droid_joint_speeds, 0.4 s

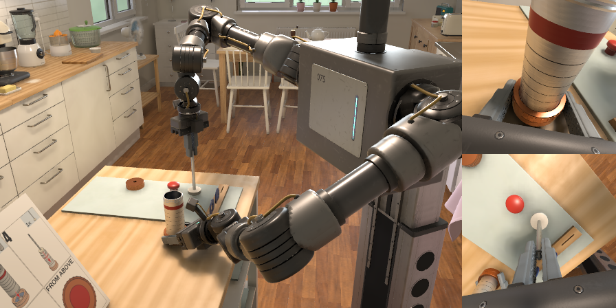R joints 122 61 -128 134 -73 4 46, 374 -388 150, 0 0 -100, -92 -39 0, 9. L joints 67 4 -121 92 17 -34 -103, 490 -176 17, 46 -78 -42, -86 -51 0, 65. Torso joints 784. Base. Camera 705 816 696, -33 -85 -41, -93 37 -2

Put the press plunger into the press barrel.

[0.06, -0.02, 0.04, 0.02, -0.03, 0.08, -0.01, 0.94, 0.00, 0.00, 0.00, 0.00, 0.00, 0.00, 0.00, 0.50, 0.000, 0.000, 0.000, 0.000]
